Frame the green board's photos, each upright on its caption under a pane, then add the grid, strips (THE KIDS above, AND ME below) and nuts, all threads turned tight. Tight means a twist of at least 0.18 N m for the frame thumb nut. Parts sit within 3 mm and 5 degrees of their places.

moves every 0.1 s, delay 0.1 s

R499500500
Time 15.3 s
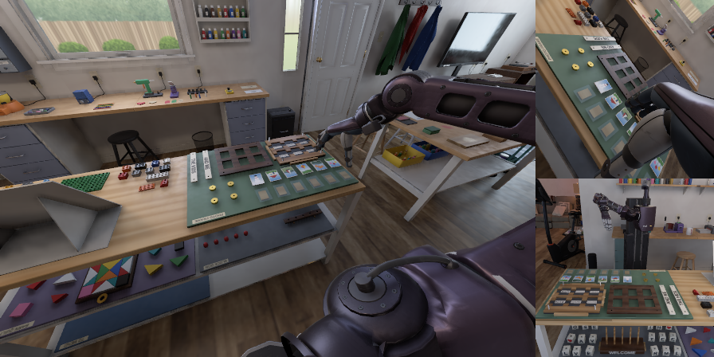C540 R542565352500600500436500577081t513490603i518589604m503590605r489590602l476588586e595521280

B501498501
B503492502
B506484504
B509476507
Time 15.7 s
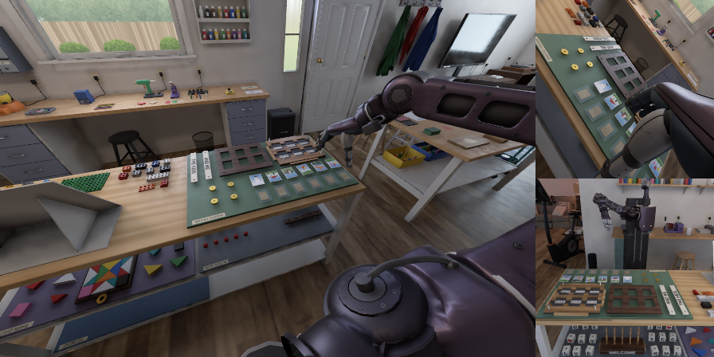C540 R543564352500600500436500577081t513490603i518589604m503590605r489590602l476588586e596522281

B512468509
B515461511
B517455512
B519450514
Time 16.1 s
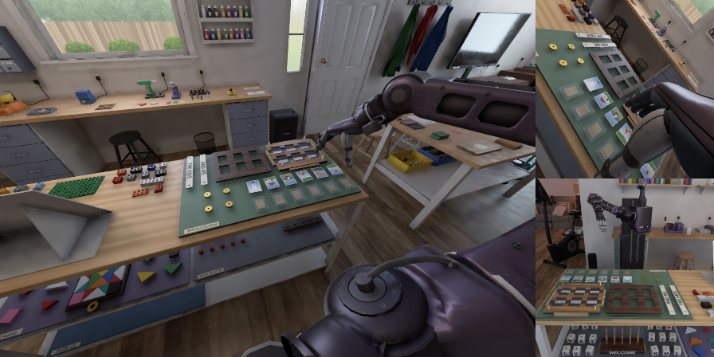C540 R543565352500600500436500577081t513490603i518589604m503590605r489590602l476588586e595522280

R498500500 B521446515
B522443516
B523441516
B523439517
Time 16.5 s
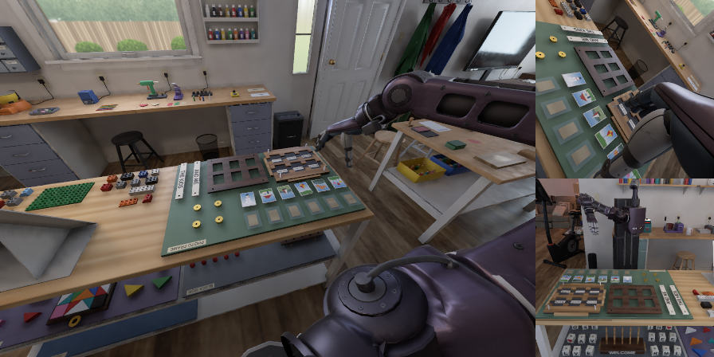C540 R542565352500600500436500577081t513490603i518589604m503590605r489590602l476588586e595522280

B523439517
B522441517
B522444515
B520448514
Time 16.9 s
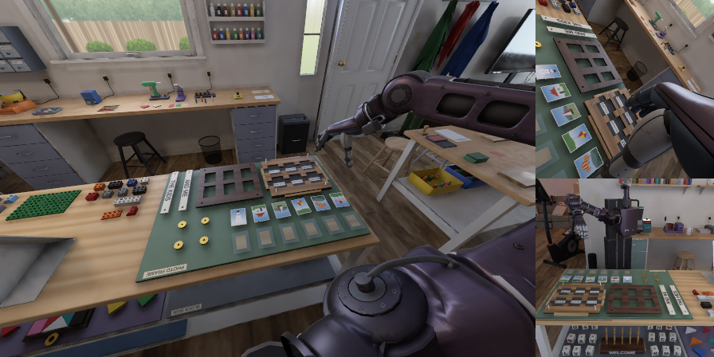C540 R542565351500600500436500577081t513490603i518589604m503590605r489590602l476588586e595521279

B518452513
B516457513
B514464511
B512471508
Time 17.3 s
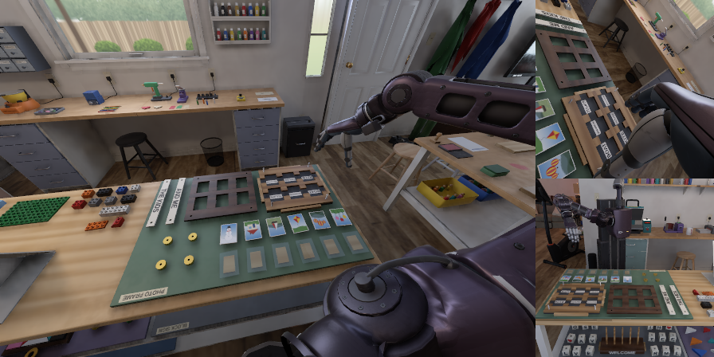C540 R542565351500600500436500577081t513490603i518589604m503590605r489590602l476588586e595521279

B508478505
B505486504
hold
hold
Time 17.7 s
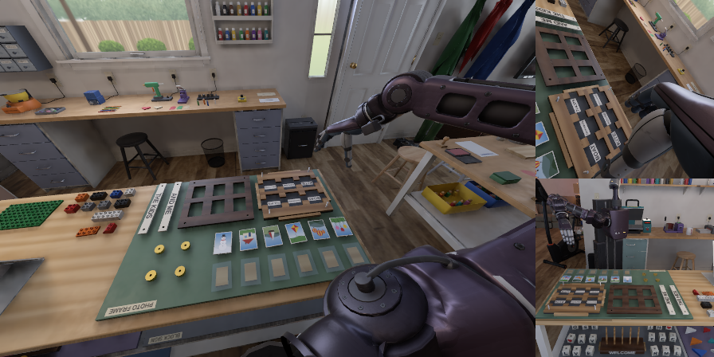C540 R542565351500600500436500577081t513490603i518589604m503590605r489590602l476588586e594521279

hold
Rm500499500
Ri498500500m500487500r500493501l500499501
Ri497500500m500460488r500468497l501483506
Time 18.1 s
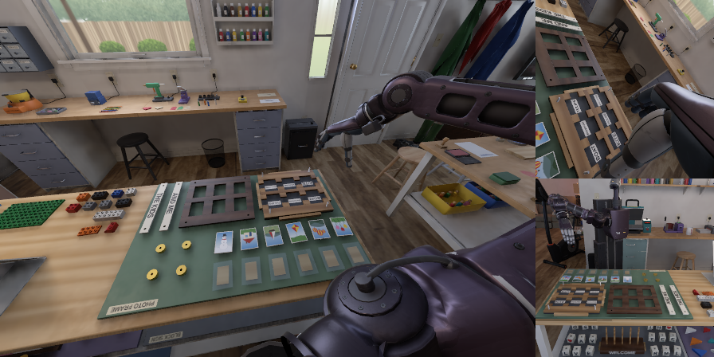C540 R542565352500600500436500577081t513490603i517589604m503586605r489589602l476588586e595521280

Ri496500500m501453471r501447475l505456499
Ri497500500m502464460r502454458l506447476
Rm502484469r502476461l504464460
Ri499500500r501495479l502487468
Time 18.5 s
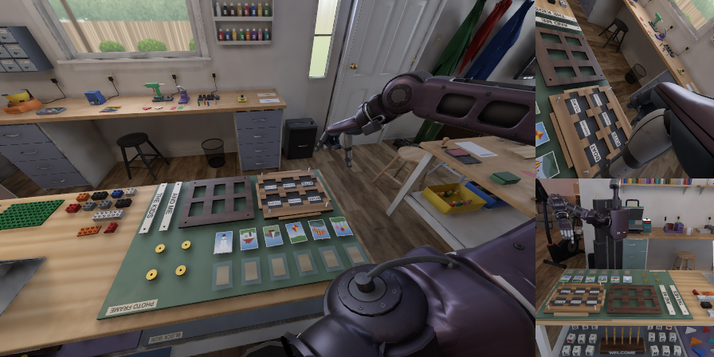C540 R542565352500600500436500577061t513490603i513589604m505538568r491534565l482532567e595521280

Rm500499495r500500491l500500484
Rm500500498r500500495l500501495
R499510504501500499500r500500498
R500527513501500498500r500500499
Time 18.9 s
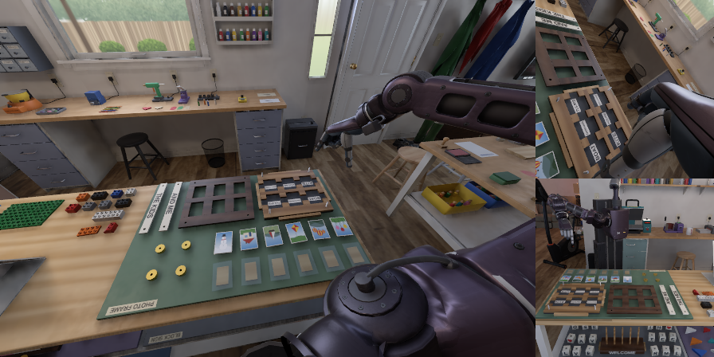C540 R542566352500600500436500577061t513489603i513589604m505537562r492533556l482533551e595522280

R501541525503500496500
R503547538504500495500
R503548546506501493500
R503548549506501493500
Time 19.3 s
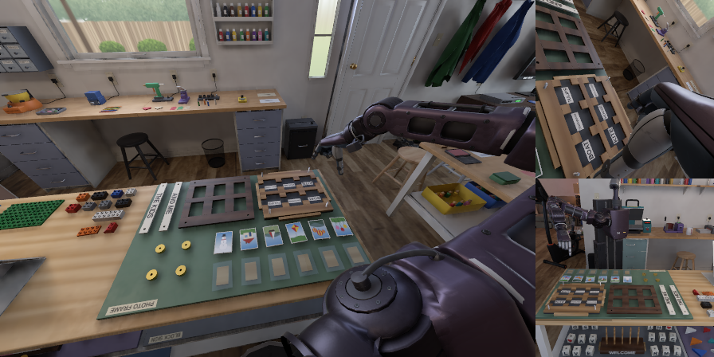C540 R544583365506600505436500577061t513489603i513589604m505537562r491533556l482533551e593528292

R503547543506501493500
R503547534505500495500
R502538521
R501520510502500498500
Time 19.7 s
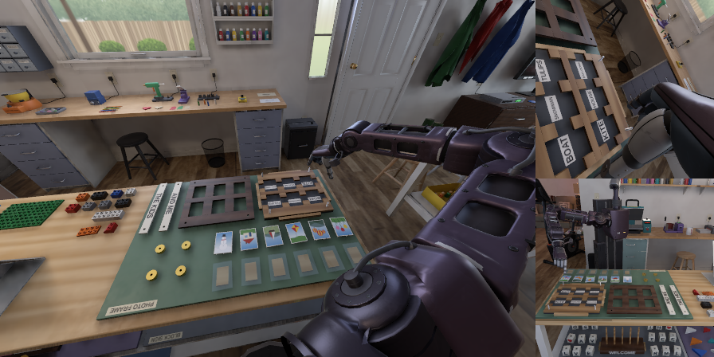C540 R545601379512599510436500577061t513489603i513589604m505537562r491533556l482533551e589538303

hold
R499499499
hold
R500500498500499500500t500505501i500495501
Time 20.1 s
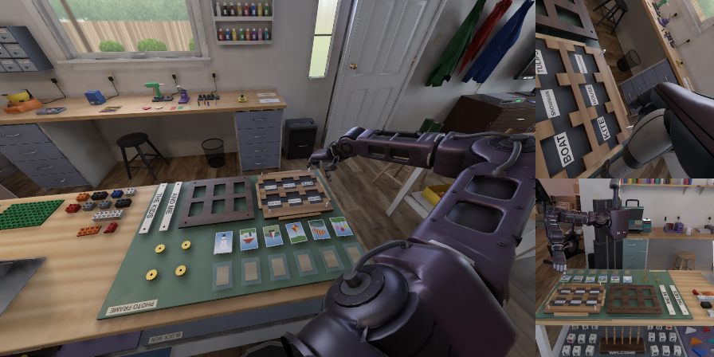C540 R545602380514598511436500577061t513489603i513589604m505537562r491533556l482533551e589539304

R504501490500493500500t500507502i500492502r500500499l500500499
R509503478500484500500t500520504i500481504m500500498r500500498l501500498
R517512465501475499500t500506500i500494500m500499500r500500499l501500500e515498476
R522521456501468499500t500501499i500499499m500500501
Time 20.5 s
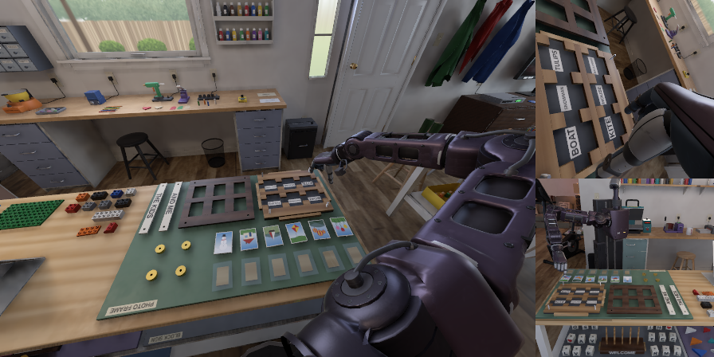C540 R549604373512598514423500564039t513503607i513574607m505537561r492533555l482533549e592536299

R524528450501463499500m500500501l500500501
R524529449501461500500t500499499i500502499
R523530450501461500500t500515500i500485500m500500498r500501499l500500499
R522530452501462500500t500502500i500499500m499500500r500501500l500500499
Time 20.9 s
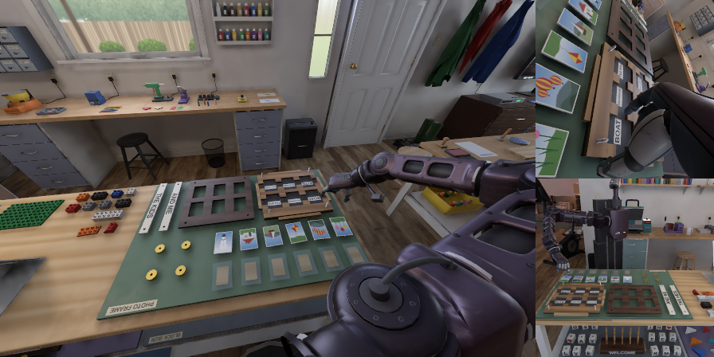C540 R559616354504598520402500518041t513503605i513575606m505537562r492533555l482533550e599543287

R517529463500471500500m500500501l501500500
R510528477500481500500m500500501r500500501l500500501
R504520489499491499500
hold
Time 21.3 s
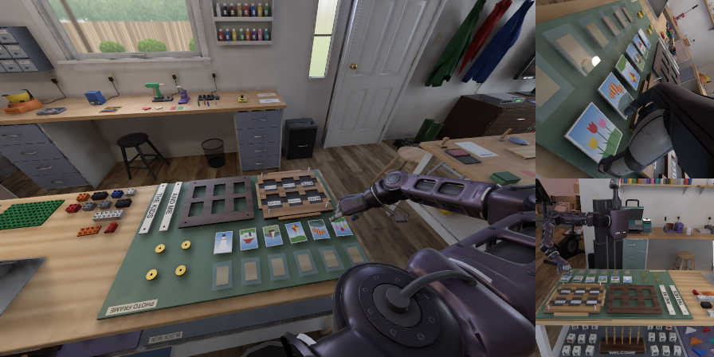C540 R564626344497598521401499489042t513502605i513577605m505537563r492534555l482533550e600548285

Rt500499500
hold
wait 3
R498499501
hold
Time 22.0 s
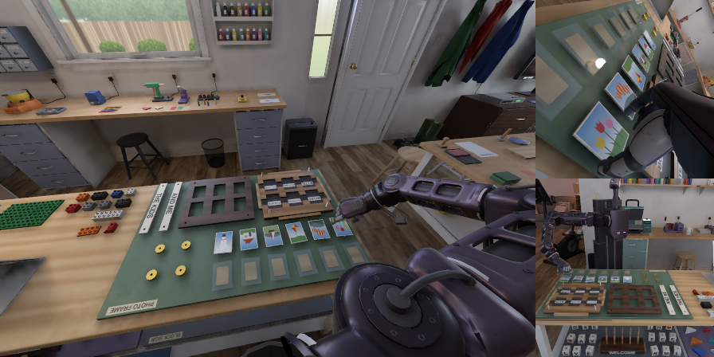C540 R564627343498598521401500489044t513501605i513577605m505537563r492534556l482533550e600548285

hold
hold
R498507499
R497514498
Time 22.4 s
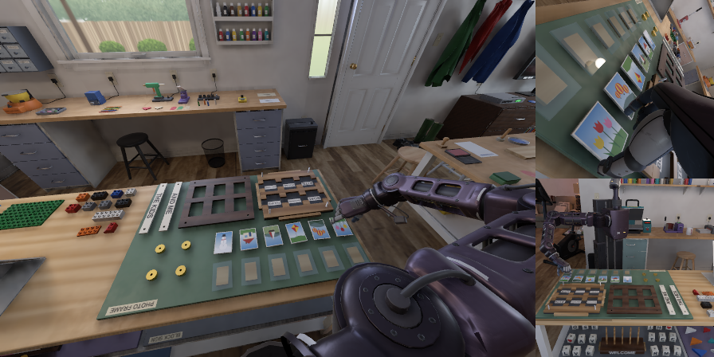C540 R564627344498598521401500489044t513501605i513577605m505537563r492534556l482533550e600549286

R497516499
R498513500
hold
R499502499
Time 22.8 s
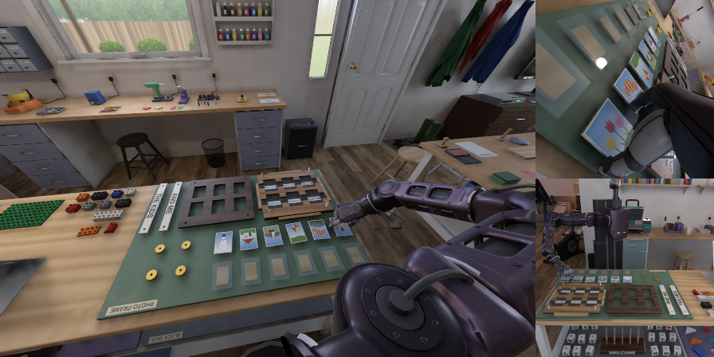C540 R563633343498598520401500489044t513501605i513577605m505537563r492534556l482533550e599551288

hold
hold
hold
Rt500510500i500495500
hold
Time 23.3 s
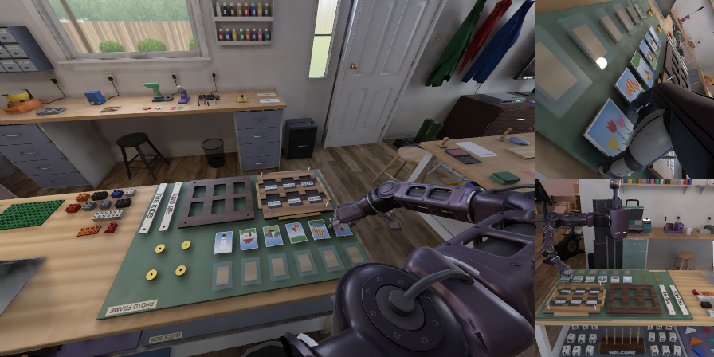C540 R563633343498598521401500489042t513502605i513576605m505537563r492534556l482533550e599551287

Rt500509500i500495500
Rt500497500i500499500
Rt500501500i500495500m500500499r500500499l500500499
Rm500500497r500500498l501500498
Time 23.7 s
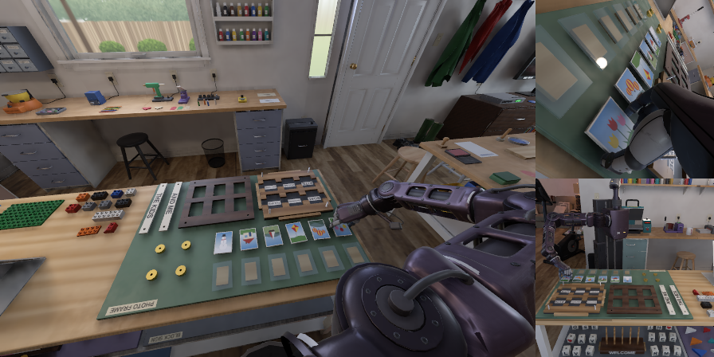C540 R563633343498598521401500489036t513506605i513573605m505537562r492534555l482533550e599551287

R499499500
R499497500t500504500i500496500m500500497r500500497l501500498
R499491500m500500498l500500498
R498484500m500500498
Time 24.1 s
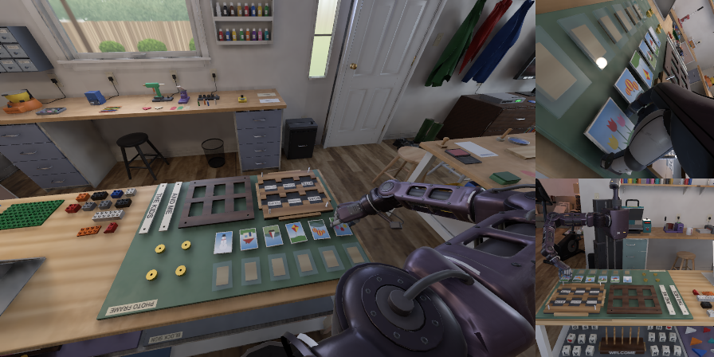C540 R563631343498598520401500489035t513506605i513572605m505537559r492534552l482533548e600550287

R495478501t500505500i500495500r500501499l500501499
R490474504501500500500
R479476510501500499500
R463483517502499499500
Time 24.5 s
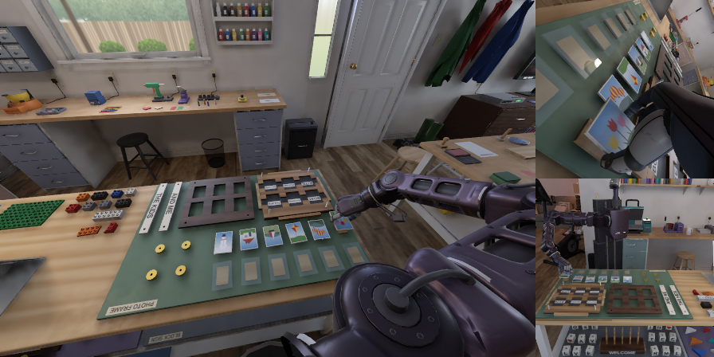C540 R560622345498598521401501489035t513507605i512572605m505537558r492535551l482534547e600547286

R451492523502499498500
R447497526502499498500
R446499526502499498500
R446500525502498498500
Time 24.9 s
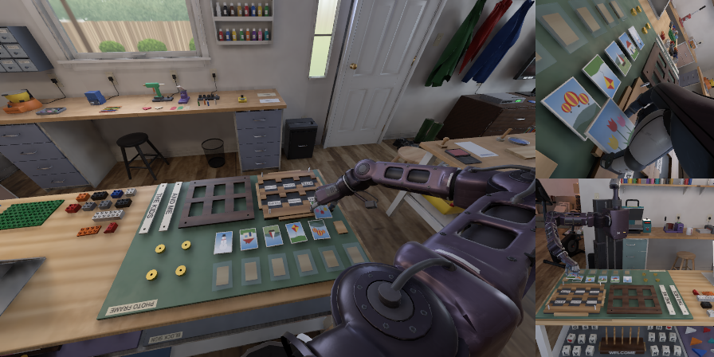C540 R540620354501597524401504487035t513507605i512572605m505537558r492535551l482534547e594548298

R445500525503498498500
R446499526503498498500
R447499525503499498500
R447499525503499499500
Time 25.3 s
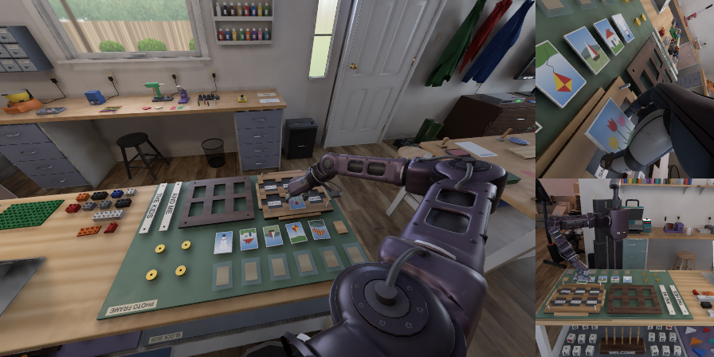C540 R519620364503596527401507485035t513507605i512572605m505537558r492535551l482534547e583555313

R454502521503499499500
R466506516502499499500
R480507508
R492504503
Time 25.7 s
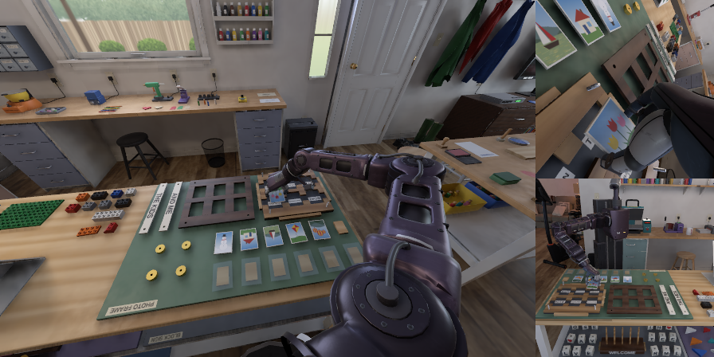C540 R505622371504596529402509484035t513507605i512572605m505537558r492535551l482534547e573560321

hold
hold
hold
hold
hold
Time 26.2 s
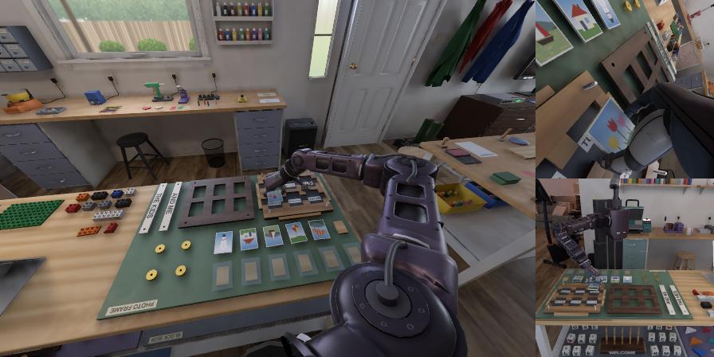C540 R505622371504596529402508484035t513507605i512572605m505537558r492535551l482534547e572560322

hold
R500499498
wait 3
R500508500501499499500
R500515500502499498500
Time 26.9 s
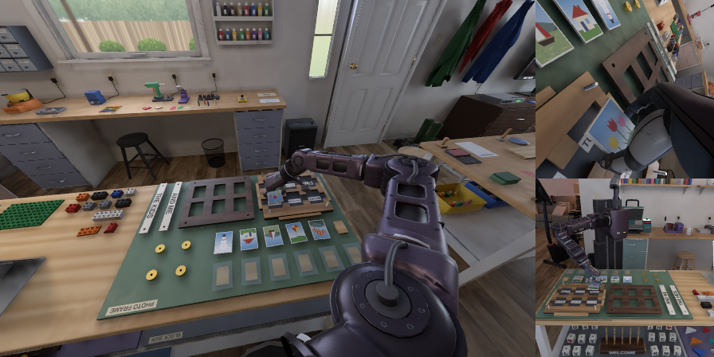C540 R505623371503596529402509484035t513507605i512572605m505537558r492535551l482534547e572560321

R500518500
R500515499501500499500
R500510499
R500506499
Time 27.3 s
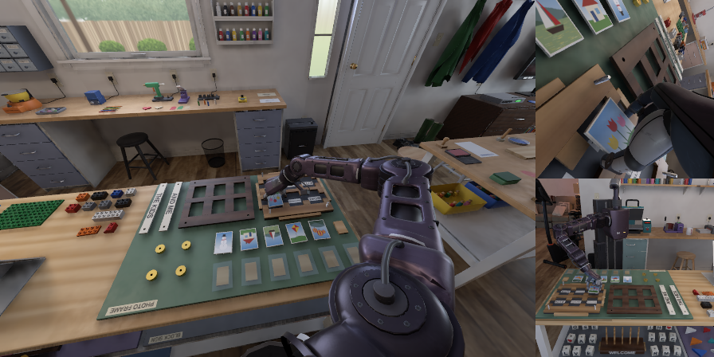C540 R505629371505595531402511483035t513507605i512572605m505537558r492535551l482534547e571562322

R499502498
R499500497
R499500497496500499500
R499500499492500499500
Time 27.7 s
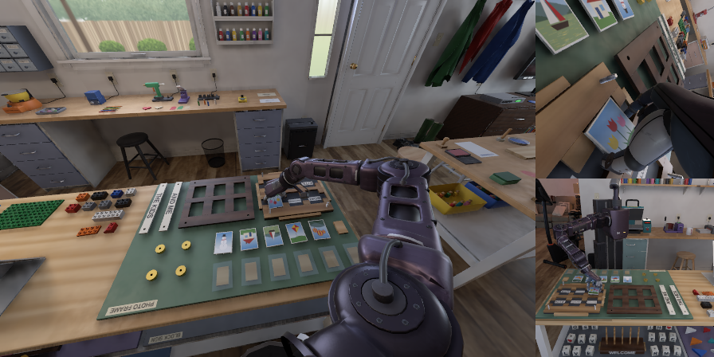C540 R505630371505595531402511483035t513507605i512572605m505537558r492535551l482534547e571563322

R498500500493500499500
R497500500497500500500
R498500499499500502500
R499501499500500505500t499504500i501495500r500500499l500500499
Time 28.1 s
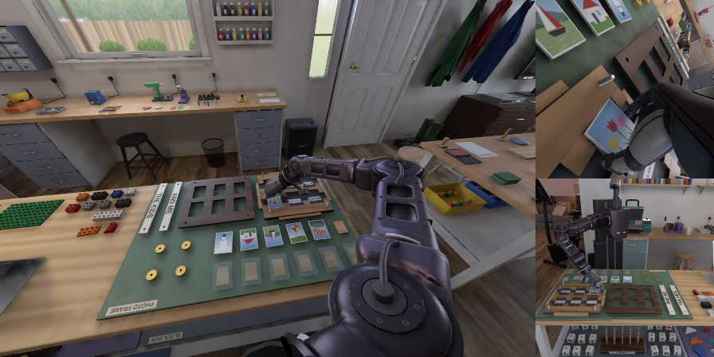C540 R505631371506597523402510482035t513507605i512572605m505537558r492535551l482534547e569563323

R500502500499500506500
R501502500499500506500
hold
hold
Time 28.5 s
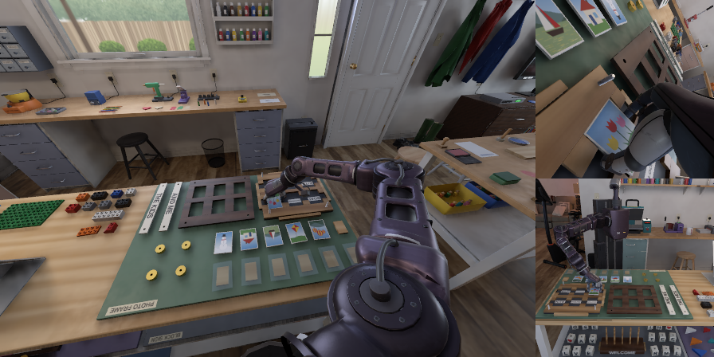C540 R505631371498598522402502482035t512506605i513571605m505537558r492534551l482534546e570564323

hold
R499495499
R500490499501500499500
R499484499504500497500
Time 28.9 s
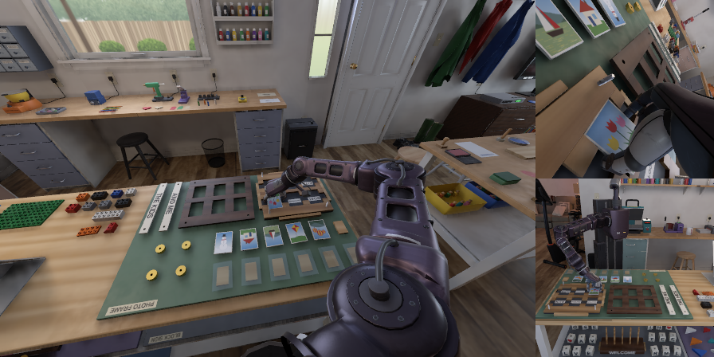C540 R505630371498597522402502482035t511506605i513571605m505537558r492534551l482534546e570563322

R499481498507501494500
R499482498506501495500t501505500i500496500
R500485499
R500491499
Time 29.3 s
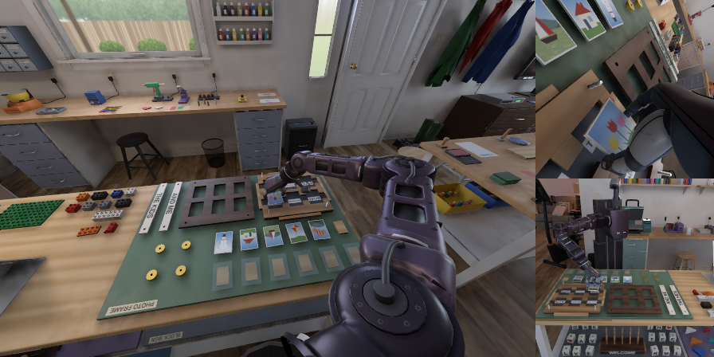C540 R505623371504596529402509484035t512506605i513571605m505537558r492534551l482534546e572561322

hold
hold
hold
R499507500499501499500
R499514500498501499500
